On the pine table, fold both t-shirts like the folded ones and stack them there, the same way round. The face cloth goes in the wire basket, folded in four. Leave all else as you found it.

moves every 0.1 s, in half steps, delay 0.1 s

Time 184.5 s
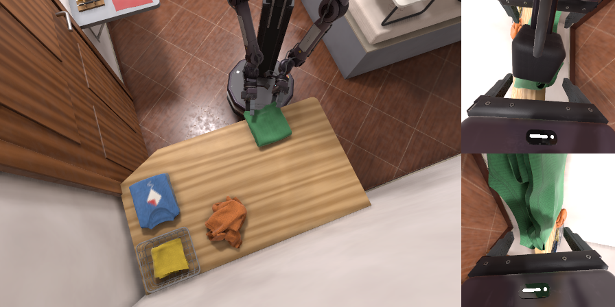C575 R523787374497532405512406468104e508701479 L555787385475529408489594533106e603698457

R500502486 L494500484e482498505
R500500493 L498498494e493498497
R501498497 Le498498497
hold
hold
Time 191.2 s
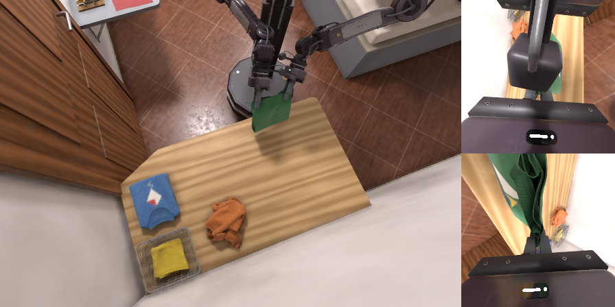C575 R526737364490567427524430433007e493701483 L556737374468560426476570567008e654667428

R506454484511500505500 L506454484509500503500
R505454482511500505500 L506454484511500505500
R505454482509500503500 L506456484512500504500
R504456485509500503500 L506458484511500502500e508484497
R504464488509500503500 L504464488508502502500
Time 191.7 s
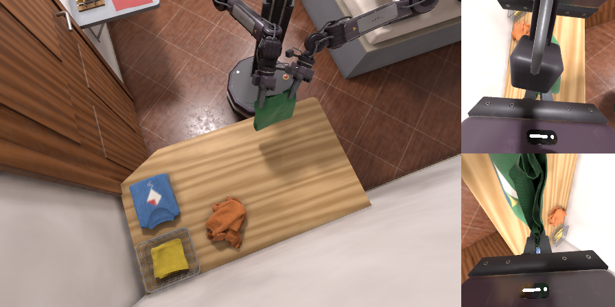C575 R528725358487573433526437427007e493698470 L558725369466565432474562574008e660663431

R502474492 L502474492506500501500
R501486497503500501500 L502488499
hold
hold
hold
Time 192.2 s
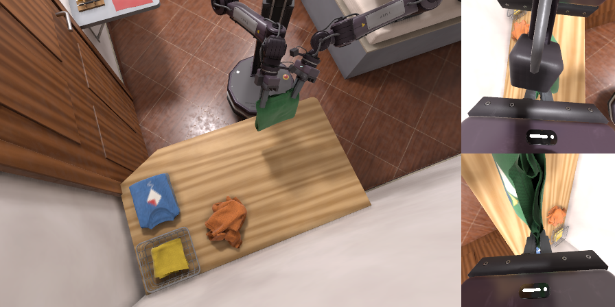C575 R528719356486576436527441424007e493696463 L559719366465568435473559576008e661661430

hold
hold
L497498502
R498498501
hold
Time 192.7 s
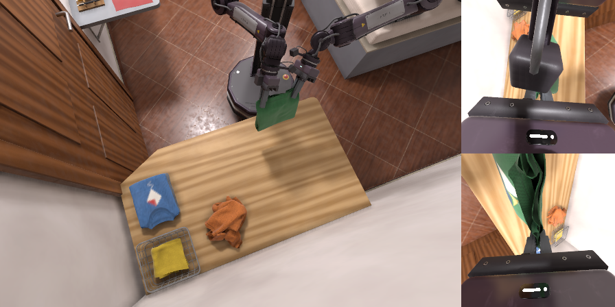C575 R528719356486576436527441424007e493696463 L559719366465568435473559576008e661661430

hold
hold
hold
hold
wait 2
B503498500
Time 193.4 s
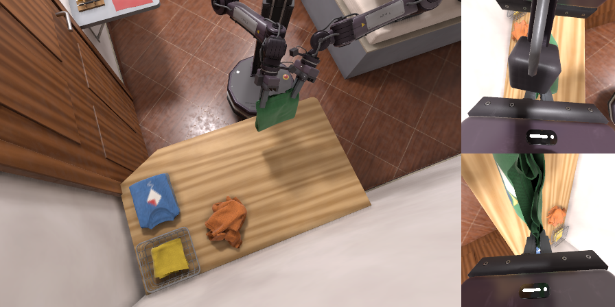C575 R528719356486576436527441424007e493696463 L559719366465568435473559576008e661661430

B508494500
R496500501 B513490500
B518487500
B522483500
B526480500
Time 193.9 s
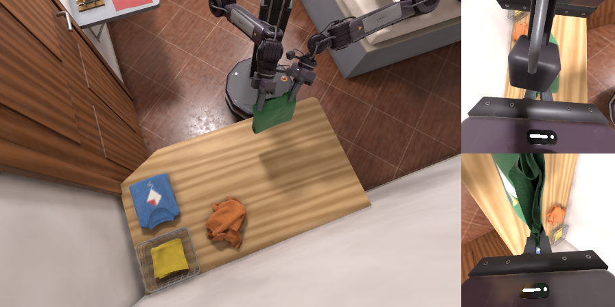C575 R524719351486576436527441424007e489696458 L555719362465568435473559576008e656661425

B531477500
B535475500
B538472500
B540470500
B543467500
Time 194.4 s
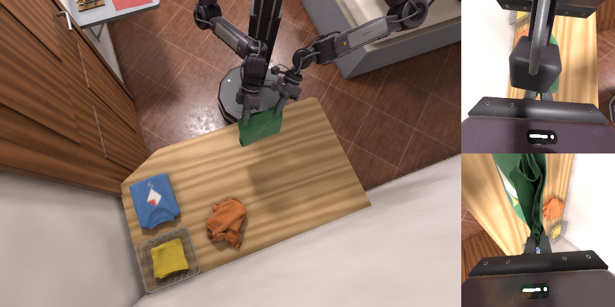C575 R509719335486576436527441424007e473696442 L540719346465568435473559576008e641661409

B546466500
B549464500
B550463500
R498500501 L498500501 B550462500
B551462500
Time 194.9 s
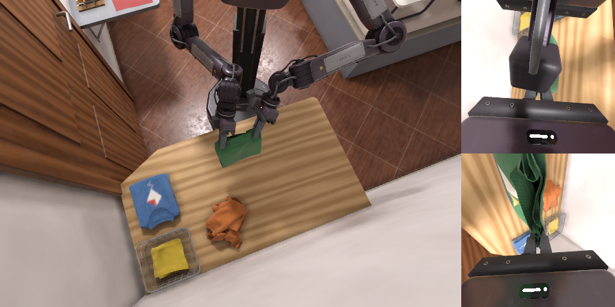C575 R486719311486576436527441424007e451696419 L517719322465568435473559576008e619661386

B552462500
B552462500
B550462500
B549463500
B548464500
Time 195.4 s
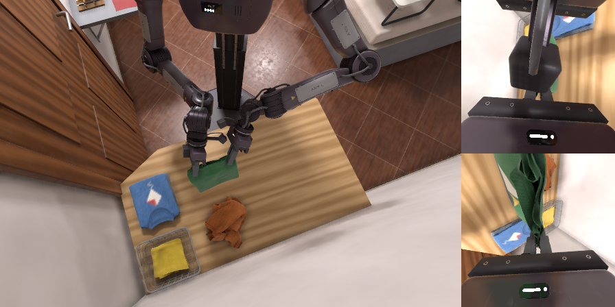C575 R462719285486576436527441424007e427696393 L493719296466568435473559576008e595661360

B546466500
B543468500
L501498504501500502500 B540470500
B537472501
B534475501
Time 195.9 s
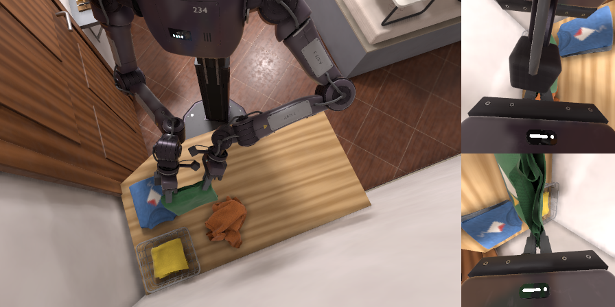C575 R440719263486576437527441424007e405696371 L471719274465568435473559576008e573661338

B530478500
B526481499
L502498503 B521484500
B516488500
B512491500
